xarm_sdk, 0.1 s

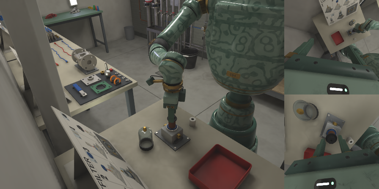R 486 -71 120, 0 0 -100, -87 -50 0, 42. L 534 235 582, 32 -20 -93, -72 -69 -10, 110. Base. Camera 942 282 612, -55 -62 -56, -71 70 -8
right.set_servo_cartesian([486.5, -71.4, 120.5, 179.8, -0.1, -60.0])
right.set_gripper_position(326)
left.set_servo_cartesian([534.2, 234.6, 581.8, -173.6, -21.4, -48.6])
left.set_gripper_position(850)
base.move(0.0, 0.0, 0.0)

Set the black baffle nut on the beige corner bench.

right.set_servo_cartesian([486.9, -71.3, 121.0, 180.0, -0.6, -88.5])
right.set_gripper_position(117)
left.set_servo_cartesian([534.2, 234.3, 581.8, -173.6, -21.4, -48.6])
